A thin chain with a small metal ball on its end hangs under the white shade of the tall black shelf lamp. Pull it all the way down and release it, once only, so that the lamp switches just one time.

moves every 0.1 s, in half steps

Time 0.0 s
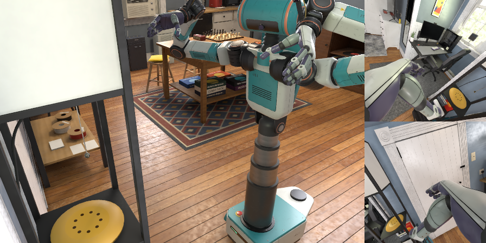C528 R481552538485550415401485509093t515490622i521603619m504605623r487605619l472601598e497590634 L562556430417555488474482595093t515510622i521397619m504395623r487394619l472399598e666556435

hold
L494508494500504503500t500496500i500503501m500504500r500504500l500502501
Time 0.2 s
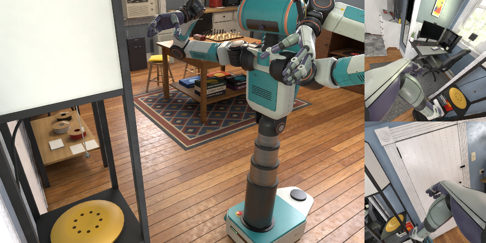C528 R481552538485550415401485509093t515490622i521603619m504605623r487605619l472601598e497590634 L561556430417555488475482595093t515510622i521397619m504395623r487394619l472399598e666556435

L483520483498508507500t500493500i500506502m500507500r500507500l500505503
L469534468498514513500t500490500i500509503m500510500r500510500l500507504
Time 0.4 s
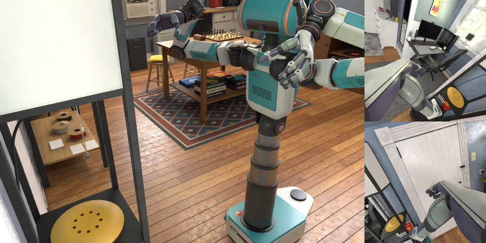C528 R481552538485550415401485509093t515490622i521603619m504605623r487605619l472601598e497590634 L559559427415552491479482596089t515505622i521400620m504400623r487400620l472402600e665561433

L458546460500518517500t500489500i500510503m500511500r500511500l500506503
L447554457500520520500t500489500i500511502m500511500r500511500l501507503
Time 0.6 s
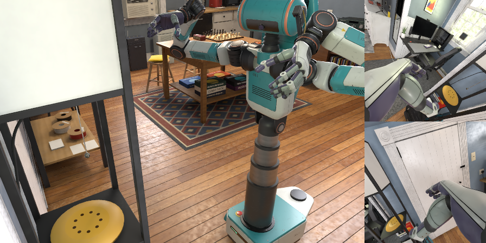C528 R481552538485550415401485508093t515490622i521603619m504605623r487605619l472601598e497590634 L554564423411546498488481597076t515498622i521407622m504407623r488406620l472406602e662573427

L438558457497520523500t500488500i500511501m500511500r500511500l501508503
R501498501 L430558459495516521500t500490500i500511501m500511500r500511500l501509503
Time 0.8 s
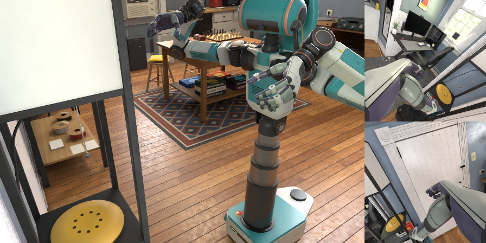C528 R481552538485550415401485509093t515490622i521603619m504605623r487605619l472601598e497590634 L546570418408539505497481598062t515492622i521414623m504413623r488413620l472411604e655591422

L423556463497512520500t500493500i500510500m500512500r500511500l500509503
L423546472497508517500t500494500i500511500m500512500r500511500l500509502e469542494
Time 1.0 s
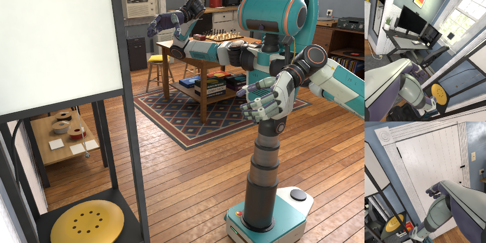C528 R482552538485550415401485509093t515490622i521603619m504605623r487605619l472601598e497590634 L538576415406533508503482598051t515487622i521420623m504421623r488420620l472416606e652599421

L423536480496504513500t500495500i500505500m500505500r500505500l500509502e441552488
L420530486496500510500t500494500i500504500m500504500r500505500l500503501e415564487
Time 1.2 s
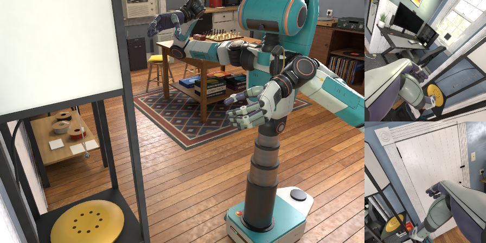C528 R482552538485550415401485509093t515490622i521603619m504605623r487605619l472601598e497590634 L529580413405529509505484599044t515484622i521424623m504425623r488424620l472422607e646605420

L411528492497496506500t500493500i500502500m500502500l500501500
L404526496497494503500t500499499i500505499m500503499l500502500
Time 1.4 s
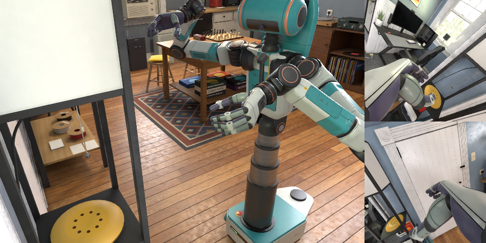C528 R482552538485550415401485509093t515490622i521603619m504605623r487605619l472601598e497590634 L519583412404527507503485599039t515480622i521426623m504426623r488426620l472422607e634612419

L400522500496492501500t501487497i500511499m500506499
L398520501497490500500t500502500i500501500m500501500
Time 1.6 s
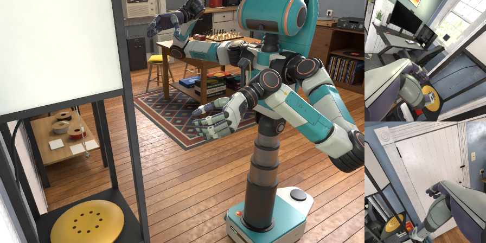C528 R481552538485550415401485509093t515490622i521603619m504605623r487605619l472601598e497590634 L507586412404528504501487599030t516476621i521432622m504429622r488426620l472424607e620618419

L401516501496488499500t500499501i500497501m500499501
L398516498494488497500l501503501e391510520
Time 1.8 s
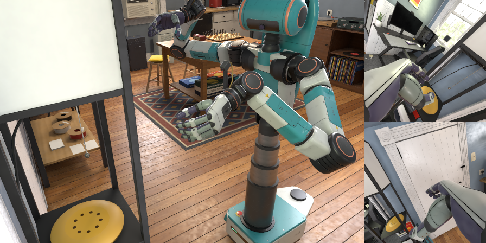C528 R482552538485550415401485509093t515490622i521603619m504605623r487605619l472601598e497590634 L497587412404529500496489599035t515478622i521428623m504428623r488427620l472424607e608621421

L397518494496490496500m500498500e399500523
L397516491496490496500l500501500e403496527
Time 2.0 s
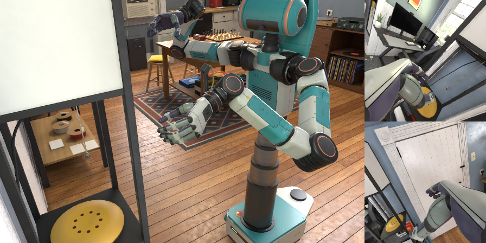C528 R481552538485550415401485509093t515490622i521603619m504605623r487605619l472601598e497590634 L485590411405530496493490599036t515478622i521427623m504427623r488427620l473426608e596621424

L398518490494490497500l500499500e408494531
L401520487496490499500e416490534
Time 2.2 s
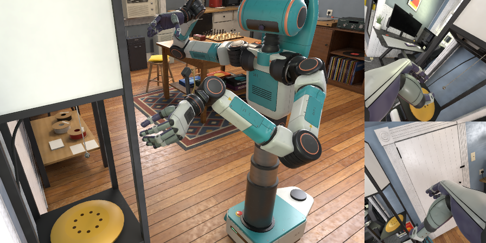C528 R481552538485550415401485509093t515490622i521603619m504605623r487605619l472601598e497590634 L473592410405531493490493599036t515478622i521427623m504427623r488427620l473425608e586621427

L407520482496490499500e427488534
L417518478496492501500e434486533
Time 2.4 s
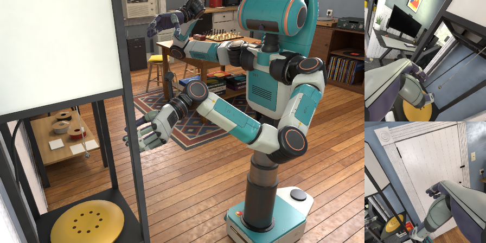C528 R481552538485550415401485509093t515490622i521603619m504605623r487605619l472601598e497590634 L463594408406532489487495599036t515478622i521427623m504427623r488427620l473425608e577619431

L431518478496494501500e447488529
L445516478e457488525
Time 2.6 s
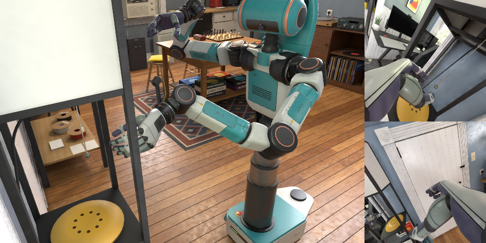C528 R481552538485550415401485509093t515490622i521603619m504605623r487605619l472601598e497590634 L455596406406532488486496599036t515478622i521427623m504427623r488427620l473425608e571618434

L462510481499496501500e470488518
L478508486
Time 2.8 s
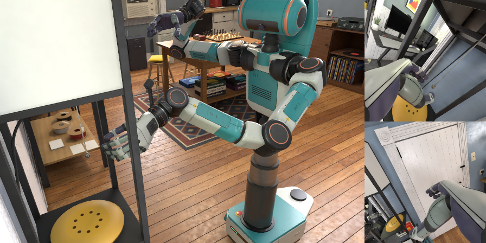C528 R481552538485550415401485509093t515490622i521603619m504605623r487605619l472601598e497590634 L451597405406531486485497599036t515478622i521427623m504427623r488427620l473425608e567616437

L490504490
L496502493
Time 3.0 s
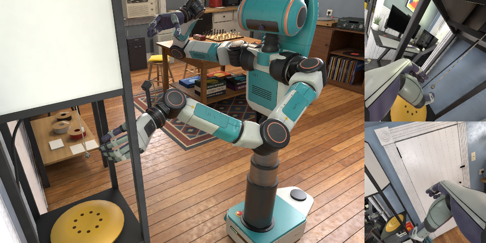C528 R481552538485550415401485509093t515490622i521603619m504605623r487605619l472601598e497590634 L450598404406531486484497599036t515478622i521427623m504427623r488427620l473425608e566616437

hold
hold
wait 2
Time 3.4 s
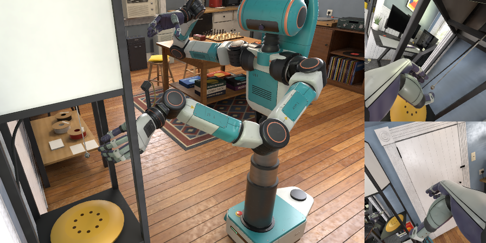C528 R481552538485550415401485509093t515490622i521603619m504605623r487605619l472601598e497590634 L450598404406531486484497599036t515478622i521427623m504427623r488427620l473425608e566616438

L501500499499500501500
L503498500
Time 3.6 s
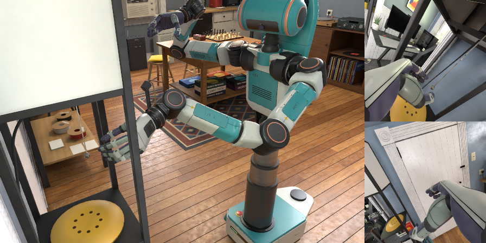C528 R481552538485550415401485509093t515490622i521603619m504605623r487605619l472601598e497590634 L450598404406530486484497599036t515478622i521427623m504427623r488427620l473425608e566616438

hold
hold
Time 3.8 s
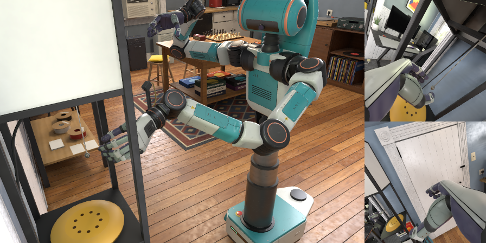C528 R481552538485550415401485509093t515490622i521603619m504605623r487605619l472601598e497590634 L450597404406530486484497599036t515478622i521427623m504427623r488427620l473425608e566616437

L499500499
L486506494
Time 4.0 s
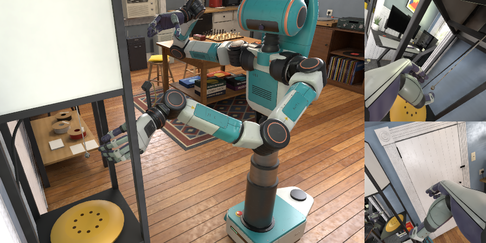C528 R481552538485550415401485509093t515490622i521603619m504605623r487605619l472601598e497590634 L450598404406530486484497599036t515478622i521427623m504427623r488427620l473425608e566616437

L472510488t500498499i500503499m500501500r500502500l500501500
L465514484m500503500l500502500
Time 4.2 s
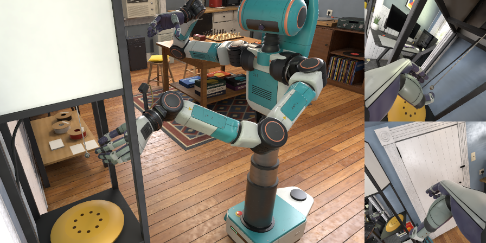C528 R482552538485550415401485509093t515490622i521603619m504605623r487605619l472601598e497590634 L447599402406530486484497599035t515477622i521427623m504427623r488427620l473425608e564615439

L465512484t500497500i500505500m500501500r500502500l500501500
L473508487t499496500m500504500r500505500l500504500
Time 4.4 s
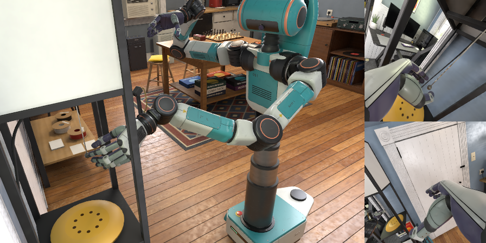C528 R481552538485550415401485509093t515490622i521603619m504605623r487605619l472601598e497590634 L443600400406530486484497599031t516476622i521430623m504429623r488428620l473427608e560613441

L483506491i500503500m500504500r500504500l500504500
L493502496t500496499m500502500
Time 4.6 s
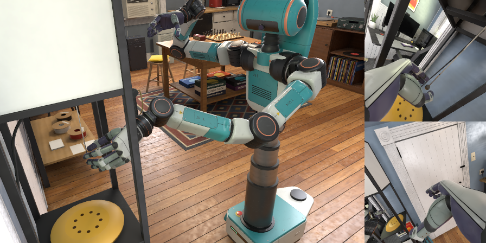C528 R481552538485550415401485509093t515490622i521603619m504605623r487605619l472601598e497590634 L441601399406530486484497599027t515473622i521432623m504431623r488432620l473429608e559612443

Lt501490497i500506499m500503499
Lt501500500i499500500m499500500
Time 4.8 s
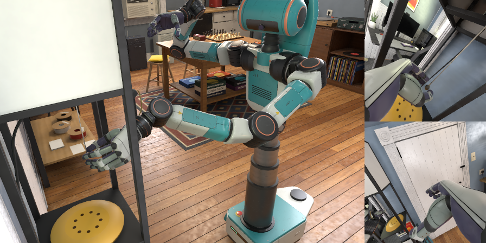C528 R481552538485550415401485509093t515490622i521603619m504605623r487605619l472601598e497590634 L440601399406530486484497599022t515470621i521434623m504432623r488432620l473430608e558612443

Lt500496499i500503500m500502500r500504500l500504500
Lt499504502i500498501m500500501r500502500l500502500
